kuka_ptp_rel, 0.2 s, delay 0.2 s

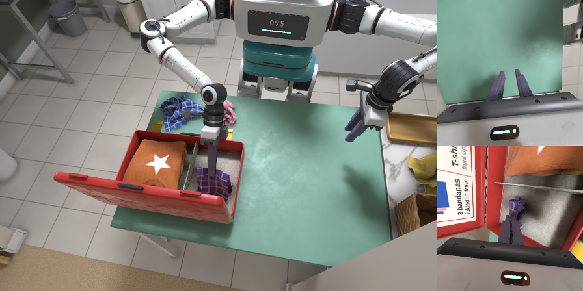R joints 100 29 -105 94 -118 61 -21, 639 -102 103, 62 8 -78, -78 -9 -63, 3. L joints 110 68 -95 109 106 -94 -41, 417 304 152, 2 -13 -99, -99 -11 0, 30. Torso joints 284. Base. Camera 979 109 932, -46 -23 -86, -29 95 -9

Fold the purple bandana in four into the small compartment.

R: PTP_REL {A1 -0.52, A2 0.58, A3 -0.15, A4 1.02, A5 0.85, A6 0.34, A7 0.06}
R: GRIP(4.9)
